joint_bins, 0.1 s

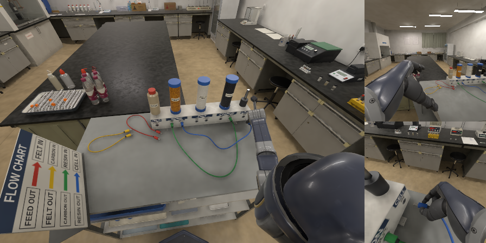R joints 63 40 -37 59 -2 -58 94, 504 -649 60, 55 -3 -83, -27 -95 -14, 2, tips 14 33 124, 16 57 125, 7 45 63, -10 43 55, -22 42 51. L joints 100 55 -17 91 120 -108 0, 261 441 452, 36 -71 -61, -86 0 -50, 96, tips 15 12 123, 21 -106 124, 4 -106 125, -13 -107 122, -28 -104 102. Torso joints 750. Base. Head -22 46. Camera 107 -31 693, 64 -27 -72, -38 -92 0

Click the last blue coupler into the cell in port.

126 130 128 123 128 131 130 0 128 128 128 128 128 128 128 128 128 128 128 128 128 128 128 128 128 128 128 128 128 128 255 128 128 128 128 128 128 128 128 128 128 128 128 128 128 128 128 128 128 128 128 128
